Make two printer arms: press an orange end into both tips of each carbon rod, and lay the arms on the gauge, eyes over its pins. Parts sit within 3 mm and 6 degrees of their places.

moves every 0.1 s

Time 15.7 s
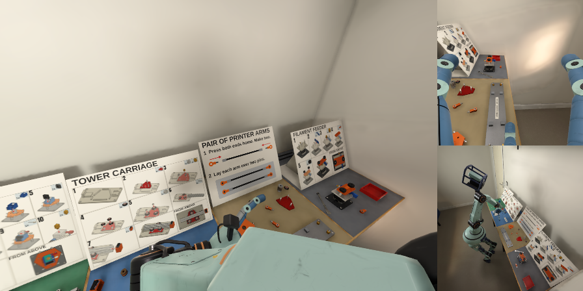C531 R532584295595506532526542413142t500418647i571541647m429541647e529521245 E516531

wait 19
R500501501500500501500t500501500i499500500m501500500
R500506504503502505500t500512500i490494500m510494500
R499512509506505510500
R499520515511508517500t500510499i491495499m509495499
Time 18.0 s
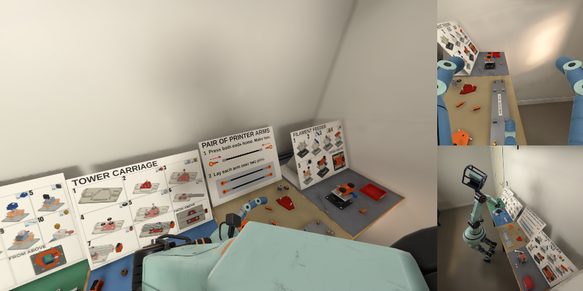C531 R532587297595512529520547414128t500428647i562536647m438536647e529522246 E516531

R499526520515511523500t500507499i491495499m509495499
R499529523519514527500t500506500i490495500m510495500
R499530524522517529500t500505500i490494500m510494500
R500528525524520530500t500506500i489494500m511494500
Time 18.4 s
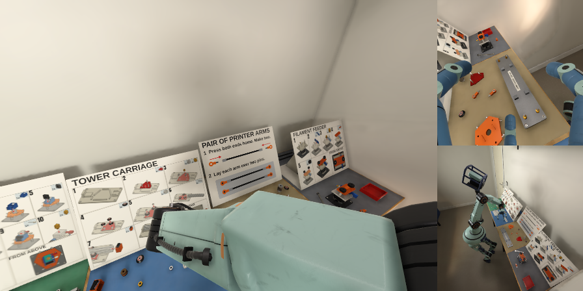C531 R532600306590541516481569431106t500436647i552530647m448530647e530523250 E516531

R501524524525522530500t500507500i490494500m510494500
R501520523525524529500t500508500i490494500m510494500
R501516523525525528500t500508500i490494496m510494496
R502512522524527527500t500509500i490494492m510494492
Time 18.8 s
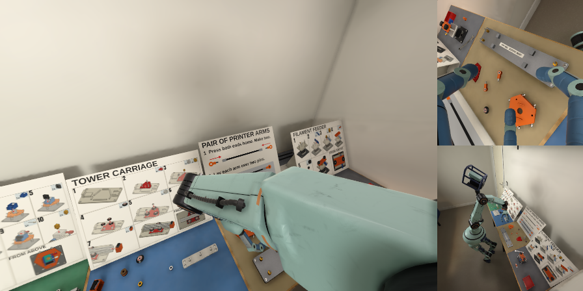C531 R532610316570571509433569474081t500445646i539523646m461523646e536523251 E516531

R503508521524528527500t500509500i488493487m512493487
R504505520524529526500t500510498i490494490m510494490
R505502519523531525500t500512493i490494494m510494494
R506499517521532524500t500512490i491495498m509495498
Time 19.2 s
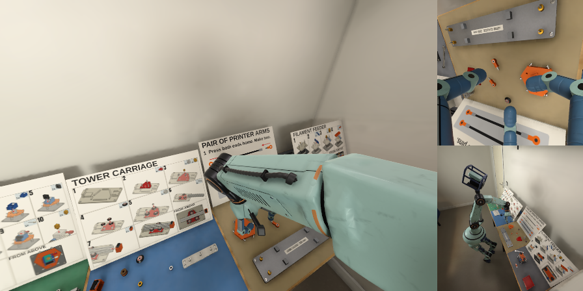C531 R532614325542590513412537530051t500458644i526515633m474515633e544520248 E516531

R508497516520532523500t500512488i495497499m505497499
R510496515519532523500t500510493i495497500m505497500
R512494514518533523500t500508496i496498500m504498500
R514494512517535523500t500506499m503498500
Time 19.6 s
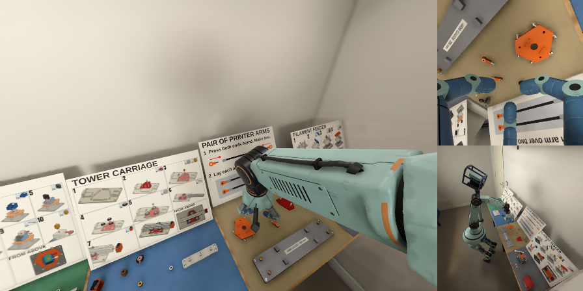C531 R536612332519595525434494575032t500472633i519511633m481511633e550517241 E516531

R516495510516535523500t500505500
R518496508515534522500t500504500
R520496506514534522500t500503499i498499499m502499499
R519498503512531520500t500504498i495497497m505497497
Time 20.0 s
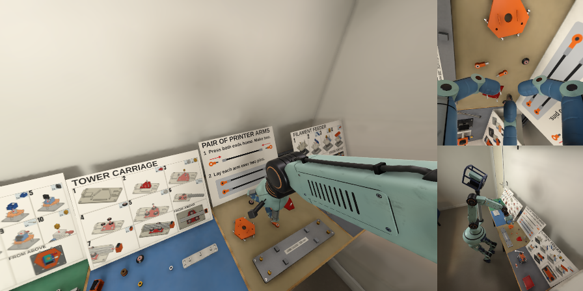C531 R543610336504591540488460591025t500478633i517510633m483510633e554515233 E516531

R517500501509526516500t500501499i499499499m502499499
R514501501507520512500t500502501i502501501m498501501
R511501501505514509500
R506501500502508505500t500501501
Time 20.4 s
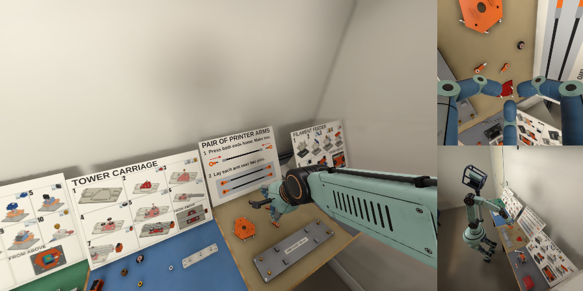C531 R549610337500587550525452584023t500480632i516510632m484509632e555514229 E516531

hold
hold
hold
E508508
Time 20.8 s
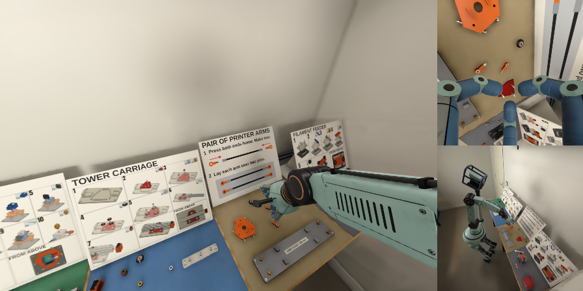C531 R550611337501587550528452583024t500480633i517510633m483510633e555514229 E516531

E529532
E556561
E575582
E576583
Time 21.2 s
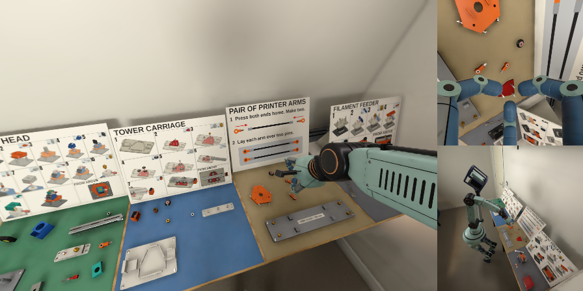C545 R573605325512587548546452575024t500480633i517510633m483510633e554509219 E529546

E556561
hold
hold
hold
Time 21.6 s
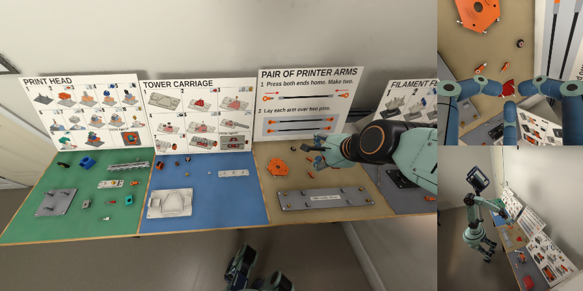C554 R587603316519587546557452567024t500480633i517510633m483510633e551506214 E538555

hold
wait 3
E489499
E463496
E430492
